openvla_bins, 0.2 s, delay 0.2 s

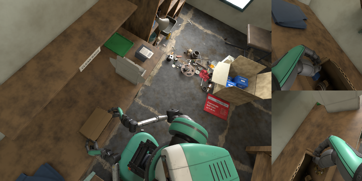R -198 160 1047, -96 10 27, 10 -78 62, 1, tips 13 36 124, 19 51 125, 6 54 125, -10 43 56, -22 42 51. L -306 328 972, -45 -65 62, 85 -52 8, 2, tips 15 -40 124, 23 -55 124, 7 -58 127, -10 -43 56, -22 -42 51. Base. Camera 1965, 13 -37 -92

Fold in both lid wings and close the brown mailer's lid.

128 128 128 128 128 128 0 127 129 128 128 129 129 128 128 129 128 128 128 128 128 128 128 128 128 128 128 128 1 128 128 128 128 128 128 128 128 128 128 128 128 128 128 128 128 128 128
